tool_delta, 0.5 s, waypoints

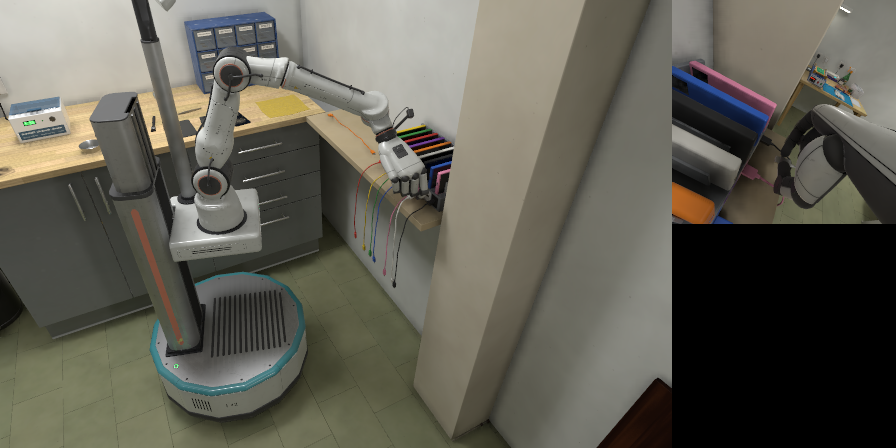R 232 785 1147, 18 98 5, 44 -3 -90, 1, tips 21 50 156, 26 80 158, 9 65 88, -14 62 79, -32 60 72. Base. Camera 1728, -1 61 79, 100 1 0

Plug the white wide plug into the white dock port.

R443500318497496501499t502508496i501493496m500500499r500500500l501500500 B500500500
